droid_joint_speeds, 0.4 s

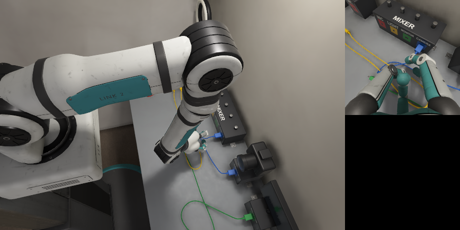R joints 2 76 121 -30 -61 132, 487 94 83, 61 41 -68, -12 -80 -59, 32, tips 0 16 124, 22 -7 147, 20 28 146, 13 -17 91, -23 -7 146. Torso joints 956. Base. Camera 291 -268 936, 11 49 -87, 97 -23 0

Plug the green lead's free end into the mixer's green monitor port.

[0.27, -0.01, -0.10, -0.85, 0.23, -0.14, 0.79, 0.000, 0.000, 0.000, 0.000, 0.000, 0.000, 0.000, 0.000, 0.000, 0.000, 0.000, 0.000, 0.000, 0.000, 0.000, 0.000, 0.000, 0.000, 0.000]
